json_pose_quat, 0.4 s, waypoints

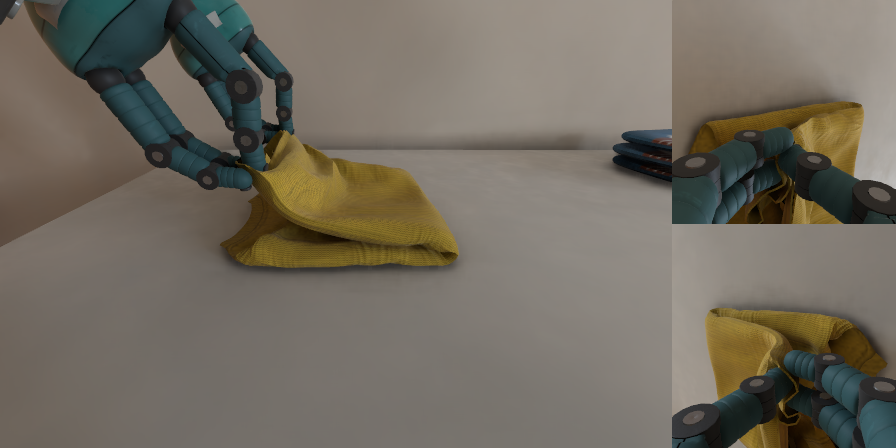R 395 69 890, 6 -56 -82, 0 83 -56, 0, tips 0 -3 146, 12 8 147, -12 7 147. L 546 69 890, 8 -56 -82, 0 -82 57, 0, tips 0 4 145, 12 -3 147, -12 -8 146. Base. Head 0 29. Camera 188 0 946, 88 0 -48, 0 -100 0
{"right": {"position": [0.395, 0.069, 0.890], "rotation": [0.028, -0.007, 0.955, -0.295], "gripper": 0.000, "thumb": [0.000, -0.003, 0.146], "index": [0.012, 0.008, 0.147], "middle": [-0.012, 0.007, 0.147]}, "left": {"position": [0.546, 0.069, 0.890], "rotation": [0.296, 0.954, 0.011, 0.041], "gripper": 0.000, "thumb": [0.000, 0.004, 0.145], "index": [0.012, -0.003, 0.147], "middle": [-0.012, -0.008, 0.146]}, "base": [0.000, 0.000, 0.000], "head": [0.000, 0.498]}

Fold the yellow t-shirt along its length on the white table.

{"right": {"position": [0.394, 0.083, 0.862], "rotation": [0.027, -0.008, 0.940, -0.340], "thumb": [0.000, 0.015, 0.136], "index": [0.012, -0.006, 0.141], "middle": [-0.012, -0.008, 0.140]}, "left": {"position": [0.546, 0.082, 0.862], "rotation": [0.342, 0.939, 0.013, 0.040], "thumb": [0.000, -0.012, 0.137], "index": [0.012, 0.011, 0.140], "middle": [-0.012, 0.005, 0.141]}}
